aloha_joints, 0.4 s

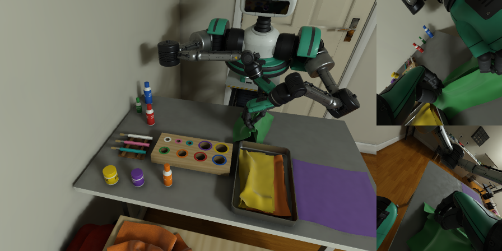R joints 103 34 -85 132 81 -58 19, 319 75 81, 0 0 -100, 14 99 0, 0, tips 16 43 123, 21 56 125, 4 52 124, -12 50 122, -28 52 109. L joints 71 33 -45 102 91 -90 -38, 478 43 82, 0 0 -100, 11 99 0, 0, tips 12 -48 121, 20 -55 126, 4 -57 126, -13 -49 121, -28 -51 110. Torso joints 165. Base. Camera 1244 29 630, -75 -24 -61, -32 95 1
[1.233, 0.575, -0.790, 1.785, 1.580, -1.567, -0.657, 0.00, 0.012, -0.048, 0.121, 0.020, -0.055, 0.126, 0.004, -0.057, 0.126, -0.013, -0.049, 0.121, -0.028, -0.051, 0.110, 1.798, 0.587, -1.492, 2.295, 1.421, -1.016, 0.328, 0.00, 0.016, 0.043, 0.123, 0.021, 0.056, 0.125, 0.004, 0.052, 0.124, -0.012, 0.050, 0.122, -0.028, 0.052, 0.109, 0.165, 0.000, 0.000, 0.000]

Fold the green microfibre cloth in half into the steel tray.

[1.283, 0.558, -0.774, 1.758, 1.607, -1.605, -0.641, 0.00, 0.020, -0.076, 0.105, 0.020, -0.034, 0.116, 0.005, -0.044, 0.120, -0.013, -0.050, 0.121, -0.028, -0.051, 0.110, 1.846, 0.602, -1.455, 2.280, 1.518, -1.032, 0.283, 0.00, 0.017, 0.057, 0.117, 0.020, 0.046, 0.121, 0.005, 0.049, 0.122, -0.012, 0.050, 0.122, -0.028, 0.053, 0.109, 0.165, 0.000, 0.000, 0.000]
